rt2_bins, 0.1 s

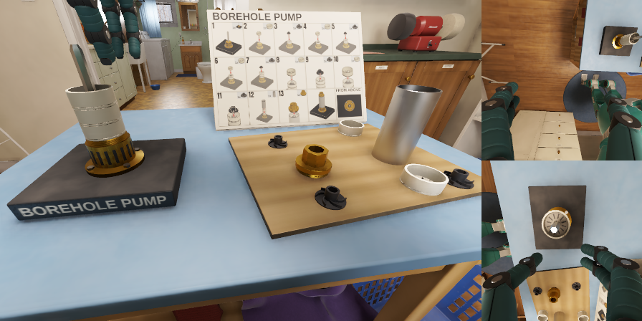R 507 106 196, 1 1 -100, 100 4 1, 58, tips 0 -38 145, 12 37 146, -12 37 147. L 341 509 492, 0 -1 -100, 0 -100 1, 126, tips 0 75 145, 12 -74 147, -12 -74 147. Base. Head -8 31. Camera 189 -12 208, 85 -11 -52, -13 -99 0

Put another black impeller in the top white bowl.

0 133 108 121 128 128 134 136 128 128 128 128 128 128 128 128 128 128 128 128 128 128 128 0 128 128 128 128 128 128 128 128 128 128 128 128 128 128
